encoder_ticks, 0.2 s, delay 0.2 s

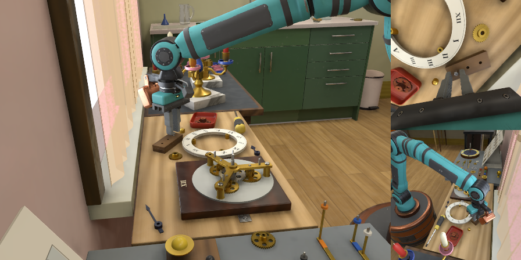R joints -4 21 89 0 69 28, 848 53 41, 0 0 -100, 41 91 0, 19. Camera 548 897 417, 24 -89 -39, -97 -25 -3
2004,2288,3064,2045,2838,2368,19

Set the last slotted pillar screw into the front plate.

2004,2290,3067,2045,2834,2368,0
